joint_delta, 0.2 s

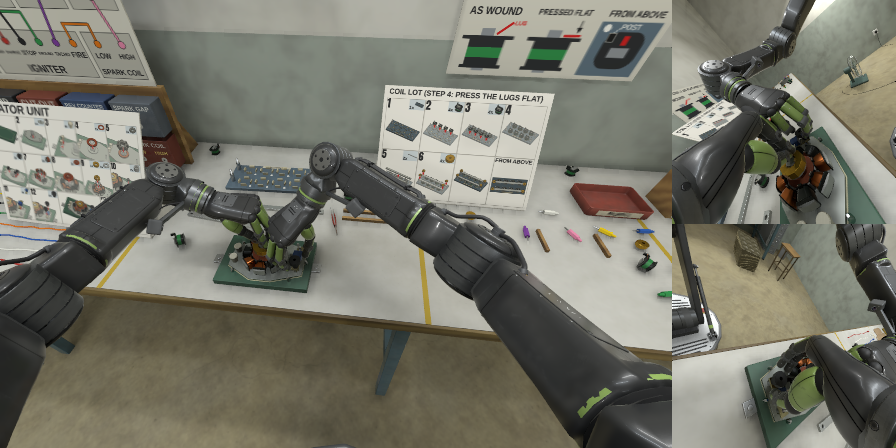R joints 66 4 -60 54 91 -87 -78, 503 40 865, 0 1 -100, -49 87 1, 33, tips 15 22 124, 24 71 126, 7 71 126, -10 40 66, -21 39 59. L joints 66 27 -65 47 128 -83 -92, 541 105 883, -9 -42 -90, 19 88 -43, 0, tips 16 -47 123, 24 -51 126, 6 -47 125, -10 -42 58, -21 -40 53. Torso joints 406. Base. Head -6 46. Camera 103 -9 1376, 69 -7 -72, -10 -100 0

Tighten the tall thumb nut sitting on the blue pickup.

R507485495474503485471495t500503500i500496500m500496500r500500500l500500501 L499497497499497502501500t500500499i499504498m500500499r500500502l500500501 B500500500 E500500
